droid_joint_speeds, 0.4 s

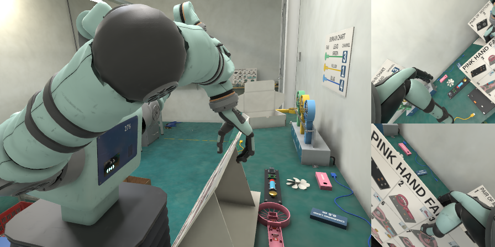R joints 126 40 -84 108 -109 98 -115, 399 30 262, -34 1 -94, 94 -2 -34, 35, tips 12 15 104, 18 63 106, 3 63 105. L joints 5 109 67 114 162 -133 93, 311 334 461, 0 0 -100, -100 0 0, 81, tips 13 10 103, 18 -89 104, 3 -90 105. Torso joints 207. Base. Camera 457 -483 485, -30 92 -27, 95 29 -7

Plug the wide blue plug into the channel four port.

[0.04, 0.01, 0.00, -0.08, 0.04, 0.03, -0.10, 0.56, 0.000, 0.000, 0.000, 0.000, 0.000, 0.000, 0.000, 0.000, 0.000, 0.00, 0.00, 0.00, 0.00, 0.00, 0.00, 0.00, 0.00, 0.000, 0.000, 0.000, 0.000, 0.000, 0.000, 0.000, 0.000, 0.000, 0.000, 0.000, 0.000, 0.000]
